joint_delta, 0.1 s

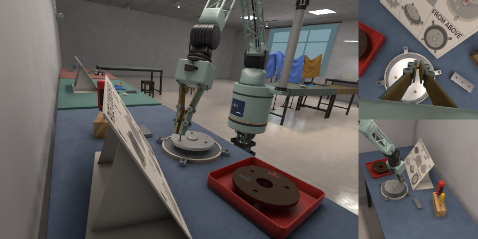R joints -28 49 94 0 17 0, 873 440 92, 30 16 -94, 47 -88 0, 7. Torso joints 157. Camera 1217 1007 336, -49 -82 -30, -87 49 8

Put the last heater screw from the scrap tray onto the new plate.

R500503501500495500493
